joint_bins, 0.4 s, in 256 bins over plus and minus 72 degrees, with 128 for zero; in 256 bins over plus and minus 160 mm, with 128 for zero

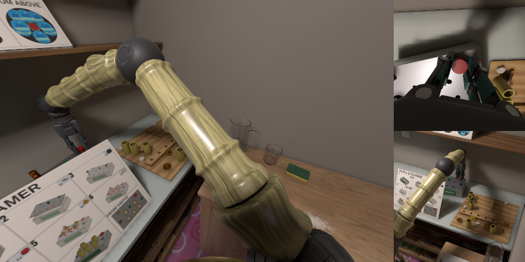R joints 123 -2 37 66 -32 -67 32, 891 82 116, -1 1 -100, 10 -99 -1, 31. Torso joints 534. Base. Camera 121 -54 571, 66 -50 -56, -60 -80 0

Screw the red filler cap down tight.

131 123 119 128 140 132 176 0 127 128 128 128
